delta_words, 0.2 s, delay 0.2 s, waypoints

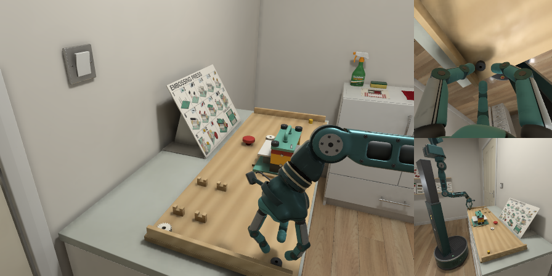R 145 460 464, 0 100 0, 99 0 11, 36, tips 0 -27 153, 23 13 153, -23 13 153. Base. Camera 528, 0 42 91, 100 1 0

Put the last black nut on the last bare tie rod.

R down 16 open 1t500500499i500500499m500500499 B500500500
